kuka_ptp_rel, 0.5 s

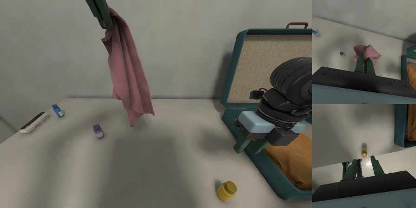R joints 126 61 -75 127 -73 105 -111, 382 -265 245, 0 0 -100, -1 -100 0, 40. L joints 157 25 -78 82 -92 102 -122, 539 127 546, 64 1 -77, 0 -100 0, 4. Torso joints 400. Base. Head 0 34. Camera 205 0 523, 83 0 -56, 0 -100 0

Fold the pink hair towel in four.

L: PTP_REL {A1 0.01, A2 -0.02, A3 0.01, A4 0.02, A5 0.01, A6 0.01, A7 0.05}
L: GRIP(2.1)
SET_base({forward -2.0, left -11.3, turn_left 0.00})
